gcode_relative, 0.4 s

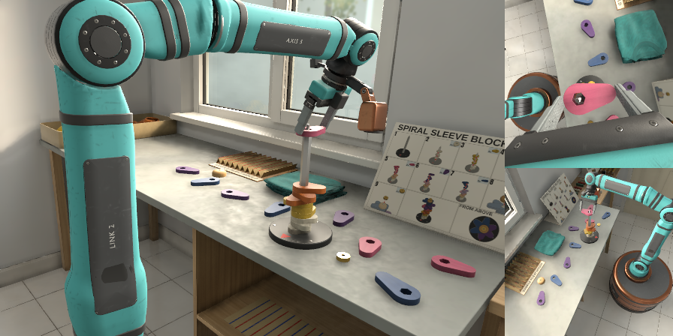R 598 14 294, -1 42 -91, 100 2 1, 93. Base. Camera -186 -596 467, 66 70 -28, 73 -68 3

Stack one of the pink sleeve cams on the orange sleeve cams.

G91 G1 X-0.2 Y-1.6 Z-57.0 A8.4 B0.4 C0.1 S86.7
